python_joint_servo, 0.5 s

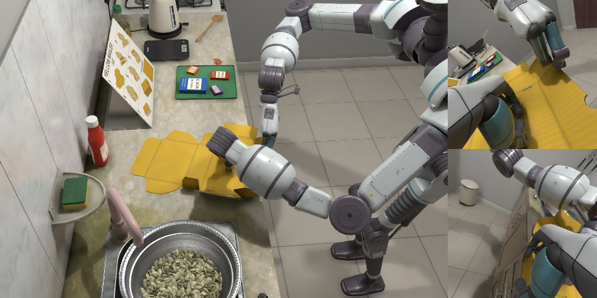R joints 83 48 -82 118 75 -52 -7, 555 -24 937, 0 0 -100, 25 97 0, 31, tips 23 23 137, 24 95 138, 9 54 93. L joints 67 26 -49 83 83 -84 -60, 701 27 899, 0 0 -100, 20 98 0, 0, tips 22 -42 131, 28 -70 132, 9 -54 91. Torso joints 515. Base. Camera 842 1146 2112, -7 -70 -71, -100 9 1
right.servo_j([1.444, 0.834, -1.427, 2.063, 1.303, -0.906, -0.129])
right.gripper.move(0.031)
right.move_thumb(0.023, 0.023, 0.137)
right.move_index(0.024, 0.095, 0.138)
right.move_middle(0.009, 0.054, 0.093)
left.servo_j([1.163, 0.445, -0.851, 1.452, 1.442, -1.461, -1.046])
left.gripper.move(0.000)
left.move_thumb(0.022, -0.042, 0.131)
left.move_index(0.028, -0.070, 0.132)
left.move_middle(0.009, -0.054, 0.091)
torso.move(0.515)
base.move(0.000, 0.000, 0.000)

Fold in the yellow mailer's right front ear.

right.servo_j([1.419, 1.047, -1.355, 2.209, 1.220, -0.806, 0.040])
right.gripper.move(0.032)
right.move_thumb(0.023, 0.023, 0.136)
right.move_index(0.024, 0.094, 0.139)
left.servo_j([1.154, 0.443, -0.856, 1.445, 1.437, -1.453, -1.053])
left.gripper.move(0.002)
left.move_thumb(0.024, -0.042, 0.133)
left.move_index(0.027, -0.074, 0.135)
